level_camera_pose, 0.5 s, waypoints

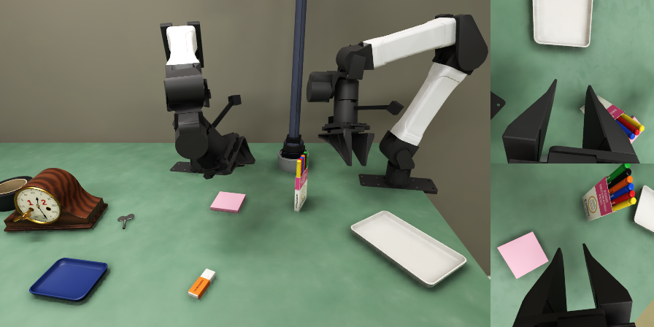R -12 320 632, 54 82 17, 78 -42 -47, 28. L 246 328 621, -7 90 -43, -92 -23 -33, 40. Camera 464, -2 46 89, 100 5 0
R497580408554582517578458453028 L561582405493590457408477467040

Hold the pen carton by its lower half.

R509574412564573525571455446028 L555587416480588457403488521040
